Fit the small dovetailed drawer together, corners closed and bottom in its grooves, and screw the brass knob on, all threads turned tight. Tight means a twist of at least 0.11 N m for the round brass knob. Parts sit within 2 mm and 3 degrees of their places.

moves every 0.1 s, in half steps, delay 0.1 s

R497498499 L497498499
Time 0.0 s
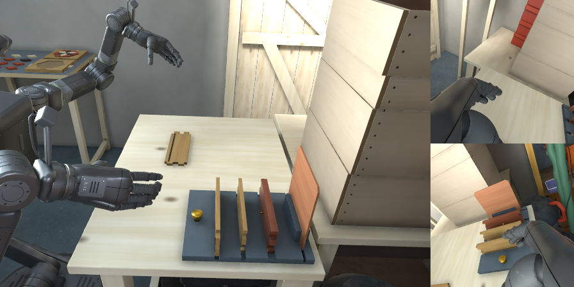C532 R461597375513550586597512479096t515488623i521606624m504606625r487607622l472604602e392635315 L458583519541561432419489442096t515512623i521394624m504394625r487393622l472396602e379615563

B501505494
B505517480
B510532463
B515543450
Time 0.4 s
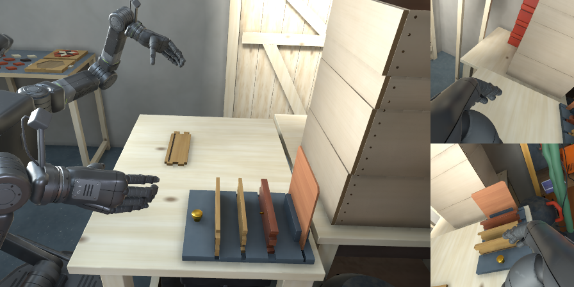C532 R459597373516549586596512475096t515488623i521606624m504606625r487607622l472604602e390635316 L462582517538561431417490445096t515512623i521394624m504394625r487393622l472396602e383615565

B517548444
B516546446
B513538455
B508524471
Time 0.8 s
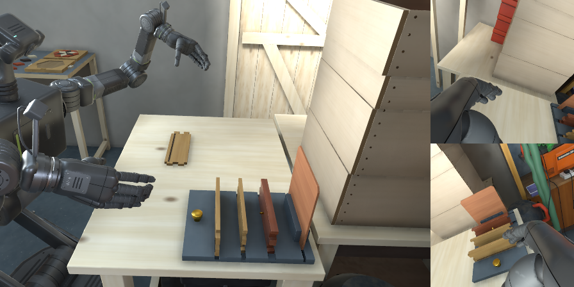C532 R458597375530550581591512459096t515488623i521606624m504606625r487607622l472604602e379635327 L485584517526561425409489459096t515512623i521394624m504394625r487393622l472396602e412615574

B503509488
hold
hold
hold
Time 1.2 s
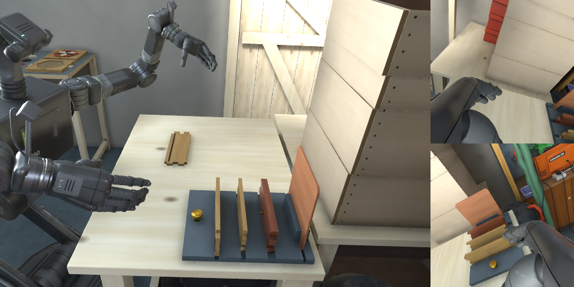C532 R456597373533549581589512456096t515488623i521606624m504606625r487607622l472604602e375636331 L488583514524561425408490463096t515512623i521394624m504394625r487393622l472396602e423615576

hold
hold
hold
hold
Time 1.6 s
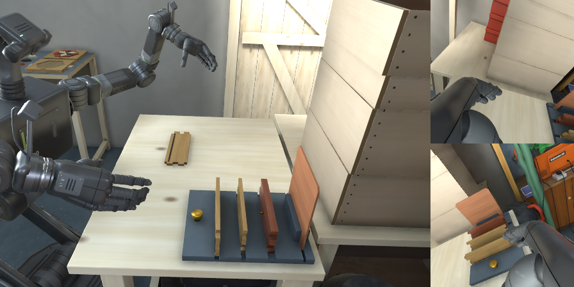C532 R457597374533550580589512456096t515488623i521606624m504606625r487607622l472604602e376635331 L489583515523561424408489463096t515512623i521394624m504394625r487393622l472396602e422615576

R496496500503500501500 L494502494502502499500
R495484512516496500500t500506501i500494501m500494500r500494500l500496502 L486532483514506501500
R494470526530494499500t500511501i500489501m500488500r500488500l500491504 L478564469526512501500
R493462532539492501500t500511501i500488501m500488500r500488500 L474578462534516504500
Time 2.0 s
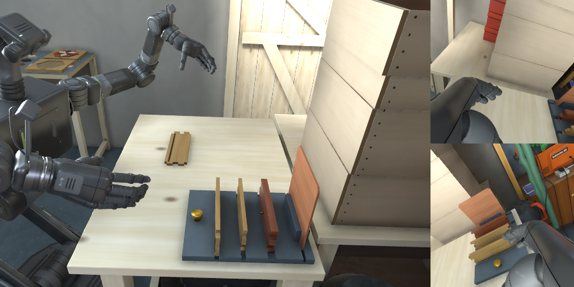C532 R456595375531544584590515459096t515491624i521602625m504603625r488603622l472602604e376636331 L487587513521566428407491464096t515512623i521394624m504394625r487393622l472396602e421615576

R490460531540492502500t500512500i500488500m500488500r500488500 L473574460536518503500
R487458526540492502500t500512500i500489500m500488500r500488500l501494503 L474566462536518503500
R486460524540492502500t500512500i500489500m500488500r500488500l501490503 L474562462536516503500
R486458520541492504500t500512500i500489500m500488500r500488500l501488502 L474562466536516503500
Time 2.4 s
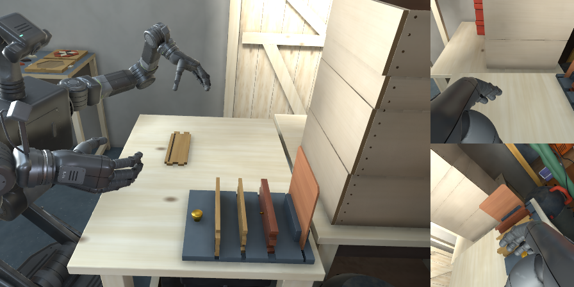C532 R454586382526520594591526469064t515507624i521586626m504587625r488587622l472593608e379638334 L482603506512582444403497474096t515512623i521394624m504394625r487393622l472396602e421617576

R487458517541490507500t500505500i500498500m500499500r500495500l500491501 L473562469536516503500
R487456514539490508500t501516498i500493499m500497499r500496500l500493500 L473560472536516503500
R486458512539490508500t500501500i500497500m500497500l500497500 L474560474536516503500
R484458509539492508500t500505500i500495500m500496500l500497500 L473564476537516504500
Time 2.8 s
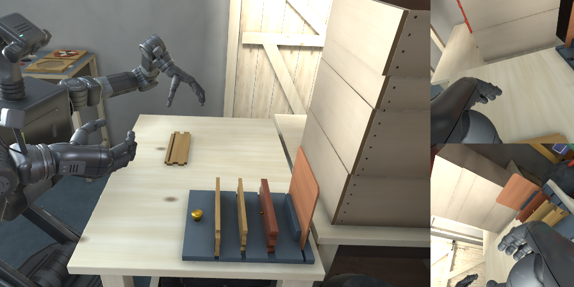C532 R452577385520494598591538484043t515520624i521577625m504580625r488578622l473580609e382641336 L477616500506593465401500484096t515512623i521394624m504394625r487393622l472396602e425619573

R485460506539492508500t501515497i500489498m500492499e517516518 L474568478537516504500
R486458503540490509500t500498500i500501500m500499500 L474574483538516502500
R488460502538490510500 L479580487535514501500
R487458498538490510500 L485588490526510501500
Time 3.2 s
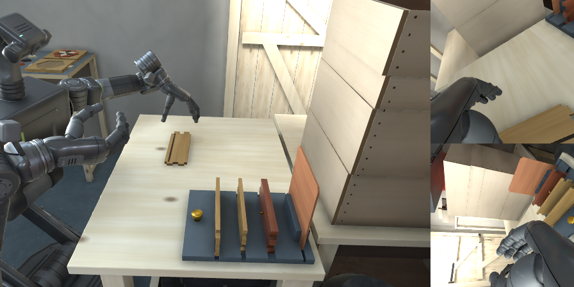C532 R449568386515469594589545501033t516525623i521572625m504574625r488577622l473579609e386643340 L472631497501599489400501495096t515512623i521394624m504394625r487393622l472396602e430621569

R486462496535490510500i500502500 L491590496517506502500e491522505
R491474496523492508500 L495560499508504502500
R496488500509496504500 L497522502
L497500499
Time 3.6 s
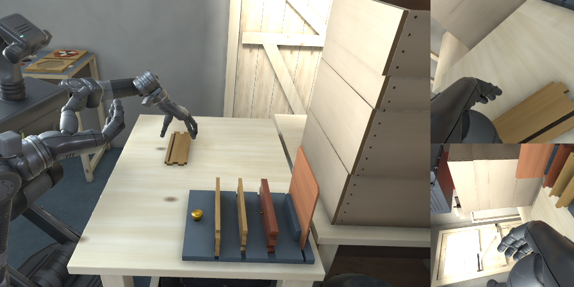C532 R448561385512452587586549515044t515518624i521576625m504576625r488577622l473579609e388645341 L470646497500600500400500500096t515512623i521394624m504394625r487393622l472396602e429625569

hold
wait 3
R496498500 L498494501
hold
hold
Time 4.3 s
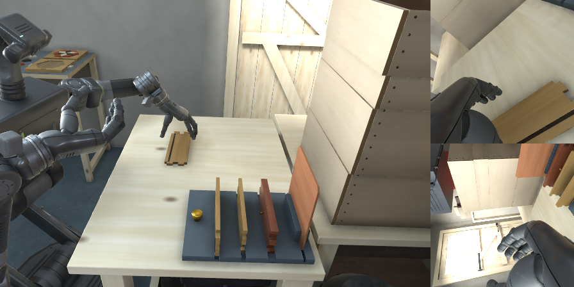C532 R448561385512451587586549516044t515518624i521576625m504576625r488577622l473579609e388644342 L470646497500600500400500500096t515512623i521394624m504394625r487393622l472396602e429625569

hold
L499520503
L499540507
L499546507
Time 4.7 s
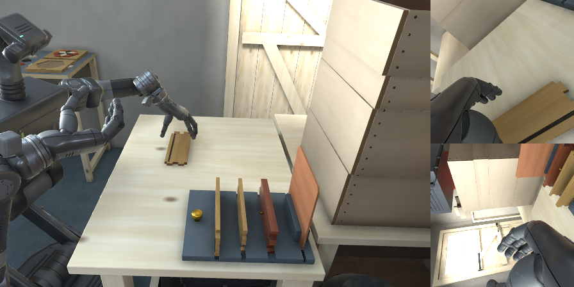C532 R447561385512451587586549516044t515518624i521576625m504576625r488577622l473579609e388644342 L470647497500600500400500500096t515512623i521394624m504394625r487393622l472396602e428626569

L500534504501498497500
L498528501
L497524499
L497514499
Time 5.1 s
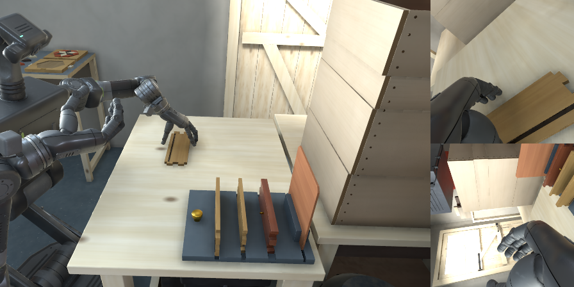C532 R447561385512452587586549516044t515518624i521576625m504576625r488577622l473579609e388644342 L471655498500600500400500499096t515512623i521394624m504394625r487393622l472396602e426628571

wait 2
L498498501
hold
Lt499489501m500513501
Lt498481503i501511503m500516501
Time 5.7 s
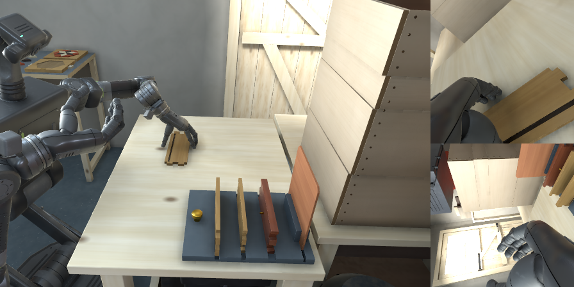C532 R447561385512452587586549516044t515518624i521576625m504576625r488577622l473579609e388644342 L471657498501600500400501499096t515512623i521394624m504394625r487393622l472396602e425629572

Lt499464503i502516504m499514501
Lt499469501i503516504m498509503
Lt497469499i501516502m497507503
Lt495468497i502516502m497508503
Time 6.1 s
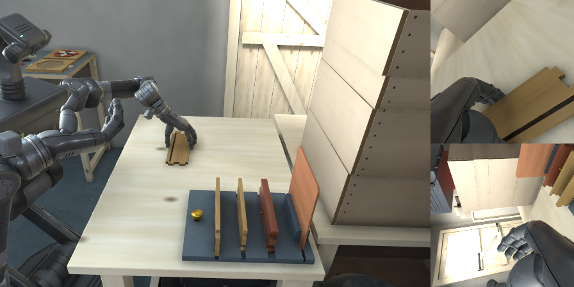C532 R447561385512452587586549516044t515518624i521576625m504576625r488577622l473579609e388644342 L471657498501600500400501499075t513494627i523403627m503403627r487393622l472396602e425629572

Lt494468497m497512501
hold
Lt503469498i500515502
Lt508470499
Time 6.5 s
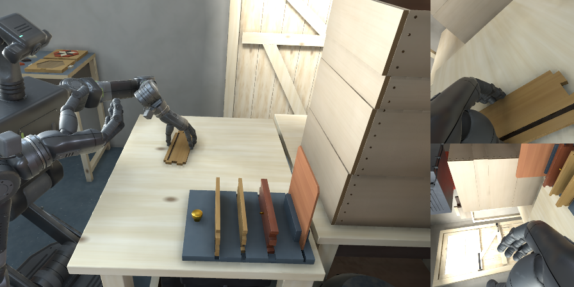C532 R447561385512451587586549516044t515518624i521576625m504576625r488577622l473579609e388645342 L471656498501600500400501499074t504492626i525404627m501402629r487393622l472396602e425629572

hold
hold
R491482500514494504500 L494496490499516503500
R482466501527486507500 L490492478499532503500
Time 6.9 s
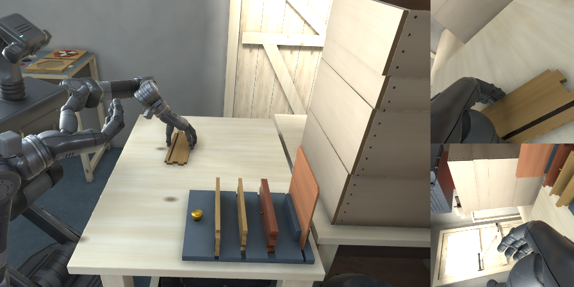C532 R447561385512451587586549516044t515518624i521576625m504576625r488577622l473579609e388645342 L471656498501600500400501499074t508492627i525403627m501402629r487393622l472396602e425629572

R478458498535482510500 L485490465500540500500
R478460494535482510500 L481490455500540500500
R479462491535480512500 L479492447500540500500
R481464488535480512500 L480500449501544502500
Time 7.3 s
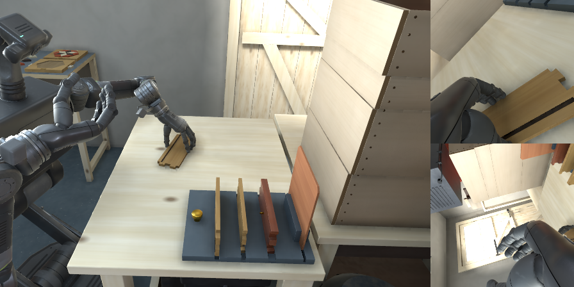C532 R444554385507435576580549535044t515518624i521576625m504576625r488577622l473579609e390645344 L469655492501600500403501523069t510488627i525407628m499402629r487393622l472396602e425628572

R485466486535480512500 L486504467501560502500i500507501m501515500
R485466486533480513500 L491504484501580502500t499477497i500506501
R485466486533480513500 L495504499499590503500t496476497e467484530
R486466483534480515500 L497504502500592504500t492476496i500506500
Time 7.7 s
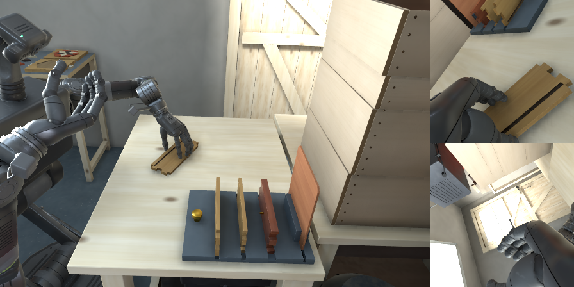C532 R441547381505419559569545556044t515518624i521576625m504576625r488577622l473579609e392646346 L466654485502600500419501559061t515482628i525410629m498401629r486393621l472396602e425629572

R491470480532480516500 L498504501502592503500t490477495i500505500m503516500
R492474477532480516500 L497504499501592502500t490477495i501503500m503517500
R492474474532480516500e510504513 L497504499501594502500
R492474474532480516500 L497504502503594501500
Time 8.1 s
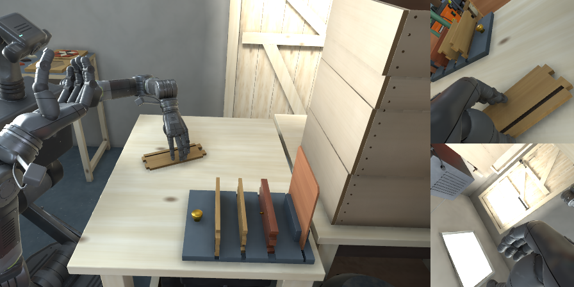C532 R439540377508409540555537574044t515518624i521576625m504576625r488577622l473579609e394647348 L466654485501600499468501595060t510481627i525412629m498399629r486392621l472396602e424628573

R495474475531480514500 L497504502503594501500
R497478474532480516500 L494504497503590501500
R499480470530480517500 L486504476504576500500
R499482470530480517500 L479504455504558500500
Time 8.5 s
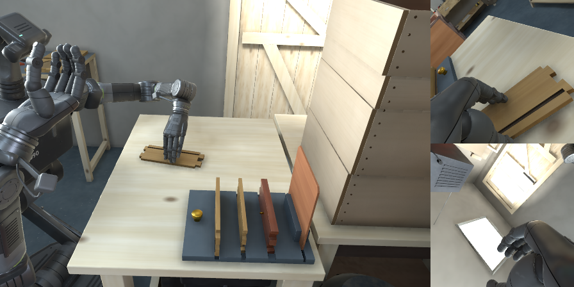C532 R439536371514403521540525588044t515518624i521576625m504576625r488577622l473579609e395647350 L466654484500600498529502596060t507480627i525412629m499399629r486392621l472396602e432632564

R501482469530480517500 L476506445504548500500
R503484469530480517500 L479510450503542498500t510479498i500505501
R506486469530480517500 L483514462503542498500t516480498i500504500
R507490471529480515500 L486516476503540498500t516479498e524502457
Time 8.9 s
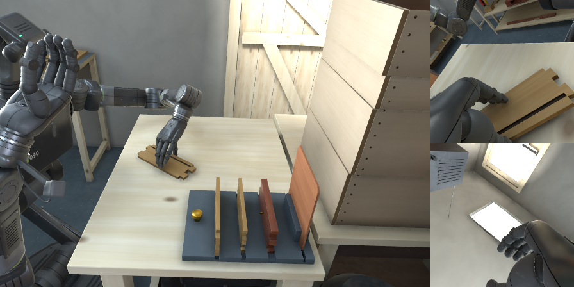C532 R440532364524403503525509596044t515518624i521576625m504576625r488577622l473579609e395647349 L463654475500600499560501580060t506481627i525413629m500399629r487392621l472396602e441635552

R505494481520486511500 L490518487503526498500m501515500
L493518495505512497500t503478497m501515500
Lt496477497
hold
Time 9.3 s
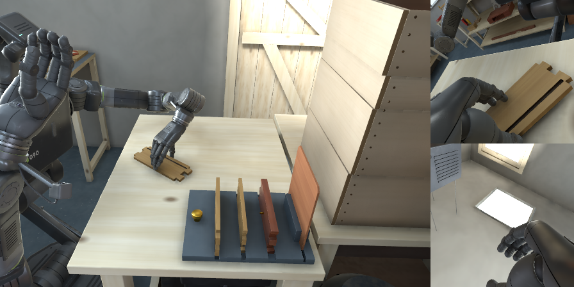C532 R442531360533406492515497599044t515518624i521576625m504576625r488577622l473579609e394647349 L462655472499600497573502568061t521483628i526411628m499403629r486393622l472396602e444634546

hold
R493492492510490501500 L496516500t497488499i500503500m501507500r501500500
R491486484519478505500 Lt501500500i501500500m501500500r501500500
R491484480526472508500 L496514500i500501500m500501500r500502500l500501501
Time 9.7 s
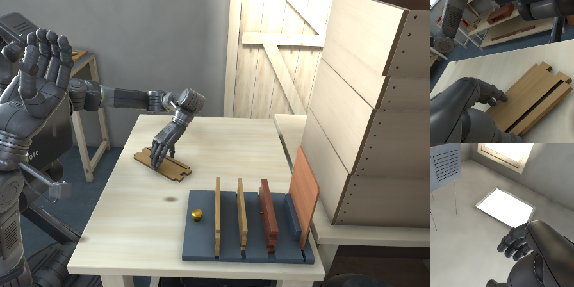C532 R442531359533406491513495599044t515518624i521576625m504576625r488577622l473579609e394647349 L462655472499600498573503568062t520483628i525411628m499403629r486393622l472396602e444634546

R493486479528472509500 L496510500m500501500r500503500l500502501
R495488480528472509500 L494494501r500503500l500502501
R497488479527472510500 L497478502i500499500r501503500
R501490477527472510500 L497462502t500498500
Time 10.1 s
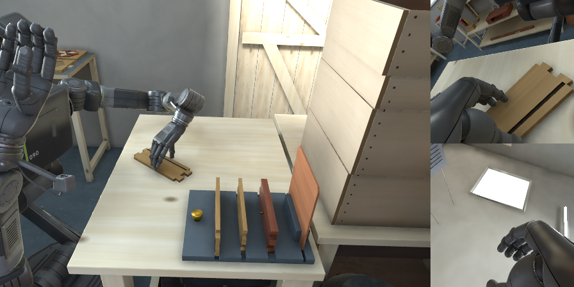C532 R441529355542411481495477597044t515518624i521576625m504576625r488577622l473579609e394647349 L461654472499600499574501567062t520485628i525412628m499404629r486395622l472398603e444634546

R500492479526474508500 L497456502t498509499i499494499m501497499r501501500
R502496487517484506500 L497468502t496517498i497491498m502495497r501500500
Lt496519497i497490498m502496497
Lt497515498i497493499m502497498r501500500
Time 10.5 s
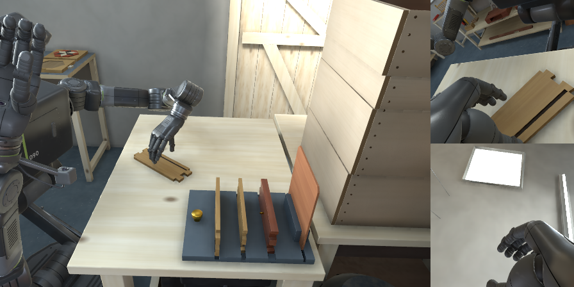C532 R442528350551418475481461590044t515518624i521576625m504576625r488577622l473579609e394647348 L461648472501600500574500567072t519491627i524406627m500402628r486397621l472398603e445631545

R497498502500500500500 Lt498509498i498496499m503498499
Lt499505499
Lt499503499
Li500498499
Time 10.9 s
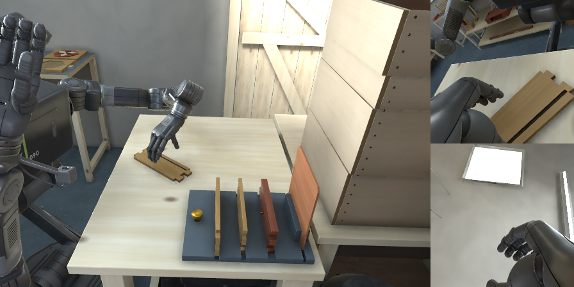C532 R442528350551418474481460590044t515518624i521576625m504576625r488577622l473579609e393647348 L461647472501600500574499567092t516507625i521400626m504399626r487397621l472398603e445631544

Lm500499500
L498500501i500497499
hold
hold
hold
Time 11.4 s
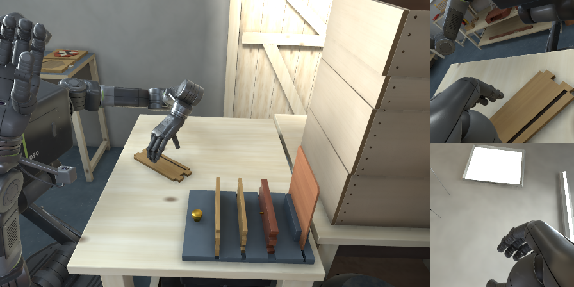C532 R442528350551418474481460590044t515518624i521576625m504576625r488577622l473579609e393647348 L461648472501600500574499567095t515509624i521401626m504398626r487397621l472398603e445631544

R499496494511488503500 L515494489499486505500t500493500i500501499m500505499r500506500l500501501
R500494484519476505500 L533488477495470512500t500488500i500506499m500511499r500512500l500506503
R502494478526470508500 L542484469495462515500t500488500i500506499m500512500r500512500
R503496477527470510500 L542484469495462515500t500488500i500505498m500513500r500512500l501507503
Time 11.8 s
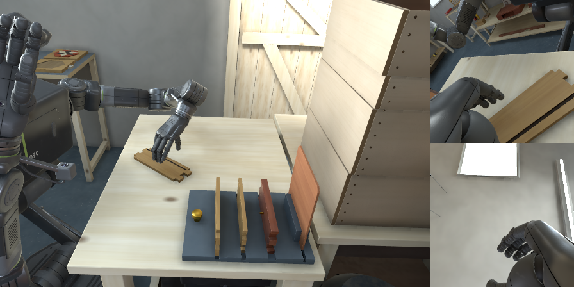C532 R443527348556422473473452584044t515518624i521576625m504576625r488577622l473579609e393647348 L465646469495600498565504576079t515500624i521406627m504405625r487406621l472401605e446631543

R506498478527472510500 L540484473496462514500t500487500i500507499m500512500r500512500l501506503
R509500479528472512500 L540484473495462512500t500486500i500511500m500512500r500512500l500510503
R513502479528472512500 L541482475494462513500t500489500i500513500m500512500r500511500l500514502
R515504478529474514500 L540482473494462513500t500497500i500512500m500505500r500505500
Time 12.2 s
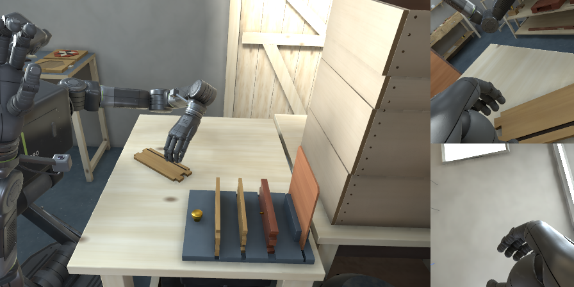C532 R445528343567432471463435566044t515518624i521576625m504576625r488577622l473579609e392646346 L473643463487599493542512590051t515484624i521416625m504421625r487420622l473413610e448631540

R519508477527474515500 L541482475495462515500t500498500i500505500m500504500r500504500l500506499e507490492
R520510479527474515500 L539484476496464514500t500498500i500505500l500500499
R520512479528476516500 L539482476495462512500t500493499m500503500l500504500
R521512481528476516500 L538482474495462512500t500499500i500502500m500501500l500501500
